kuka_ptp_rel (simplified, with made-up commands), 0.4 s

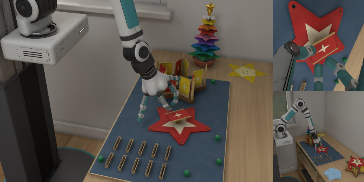R joints 10 35 128 113 17 -87, 553 -21 860, 43 19 -88, 77 -59 25, 25, tips 0 -21 147, 112 -37 129, 12 17 147, -12 17 147, -112 -37 129. Torso joints 725. Base. Camera 691 -1012 1561, -21 81 -54, 97 25 0

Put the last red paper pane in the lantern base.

PTP_REL {A1 3.93, A2 0.94, A3 1.14, A4 1.34, A5 6.77, A6 11.28}
